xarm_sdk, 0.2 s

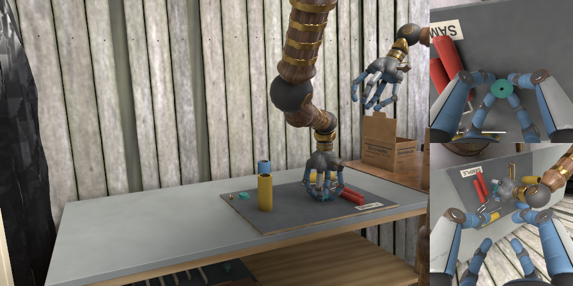R 563 -319 375, 17 49 -86, 84 39 38, 65, tips 0 -42 178, 42 0 179, 0 42 178, -42 0 179. L 570 -134 30, 0 0 -100, -60 80 0, 41, tips 0 31 179, 29 0 179, 0 -30 179, -32 0 179. Base. Camera -389 669 491, 92 -35 -20, -36 -93 -4
right.set_servo_cartesian([563.0, -319.3, 374.7, 155.8, -20.3, 123.5])
right.set_gripper_position(282)
right.move_thumb(0.0, -42.0, 178.4)
right.move_index(42.2, -0.3, 178.8)
right.move_middle(-0.2, 42.4, 178.4)
right.move_ring(-42.1, 0.0, 178.9)
left.set_servo_cartesian([570.0, -134.3, 30.4, -179.9, -0.2, -143.1])
left.set_gripper_position(180)
left.move_thumb(0.0, 31.0, 179.1)
left.move_index(29.4, 0.0, 178.8)
left.move_middle(0.0, -30.1, 179.3)
left.move_ring(-32.1, -0.1, 178.6)
base.move(0.0, 0.0, 0.0)

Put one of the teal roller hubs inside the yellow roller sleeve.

right.set_servo_cartesian([563.1, -319.3, 374.6, 155.9, -20.3, 123.5])
right.set_gripper_position(283)
right.move_thumb(0.0, -42.5, 178.5)
right.move_index(42.7, -0.2, 178.9)
right.move_middle(-0.3, 42.2, 178.5)
right.move_ring(-42.8, 0.8, 178.9)
left.set_servo_cartesian([570.1, -134.4, 30.5, -179.9, -0.1, -143.1])
left.set_gripper_position(110)
left.move_thumb(0.0, 22.3, 175.3)
left.move_index(18.0, 0.0, 173.9)
left.move_middle(0.0, -17.4, 173.3)
left.move_ring(-20.3, -0.1, 173.6)
base.move(-0.1, -0.1, 0.0)
